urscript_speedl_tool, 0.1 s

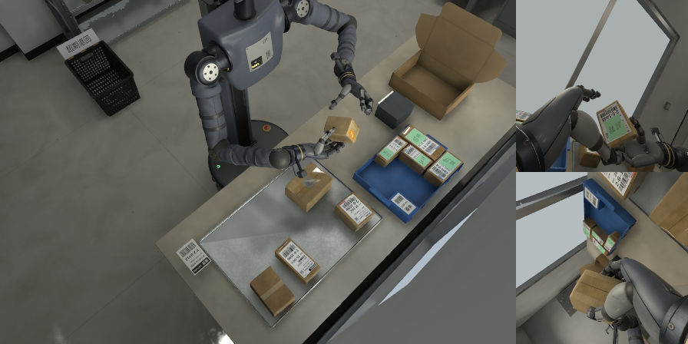R 230 1138 750, 74 -45 50, 53 85 -2, 70, tips 16 4 125, 21 89 126, 4 89 126, -13 88 122, -28 90 109. L 272 1110 849, -43 15 -89, -76 47 45, 96, tips 15 20 119, 21 -111 122, 4 -115 120, -12 -115 117, -28 -112 96. Base. Camera 1426, -4 88 47, 100 4 0

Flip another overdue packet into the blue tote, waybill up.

speedl(in_tool([0.000, 0.000, 0.000, 0.00, 0.00, 0.00]), a=5) # right
rq_move(108) # right
set_thumb([0.000, 0.000, 0.000]) # right
set_index([0.000, 0.000, 0.000]) # right
set_middle([0.000, 0.000, 0.000]) # right
set_ring([0.000, 0.000, 0.000]) # right
set_little([0.000, 0.000, 0.000]) # right
speedl(in_tool([0.004, 0.005, 0.001, 0.00, 0.00, 0.00]), a=5) # left
rq_move(0) # left
set_thumb([0.000, 0.000, 0.000]) # left
set_index([0.000, 0.000, 0.000]) # left
set_middle([0.000, 0.000, 0.000]) # left
set_ring([0.000, 0.000, 0.000]) # left
set_little([0.000, 0.000, 0.000]) # left
set_base([0.000, 0.000, 0.00])
